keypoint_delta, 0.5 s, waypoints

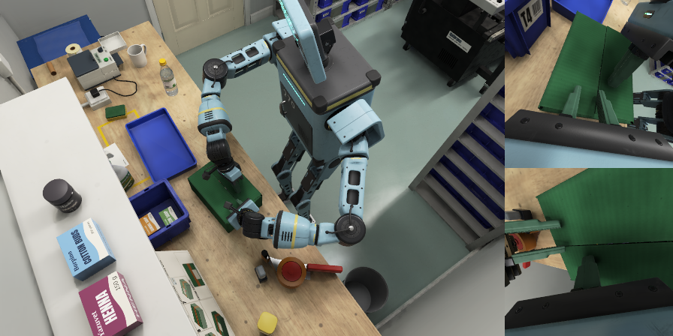R -88 1279 613, 28 90 -33, -59 44 68, 0. L -96 1275 543, -36 69 63, 74 -20 64, 29. Base. Camera 1398, -2 87 49, 100 2 0

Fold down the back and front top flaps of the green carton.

R500503498503500499498503506 L512506510527496518481509479 B500500500
